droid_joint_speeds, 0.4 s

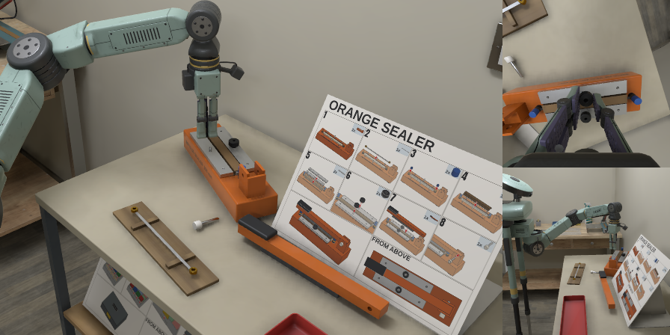R joints -37 116 80 81 65 103 -18, 753 -82 965, 0 -1 -100, 53 85 0, 22. Torso joints 531. Base. Camera -86 -970 1630, 63 56 -53, 68 -73 3

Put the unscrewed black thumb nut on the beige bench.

[-0.29, -0.13, -0.12, 0.17, 0.10, 0.04, 0.75, 0.87, 0.000, 0.000, 0.000, 0.000]
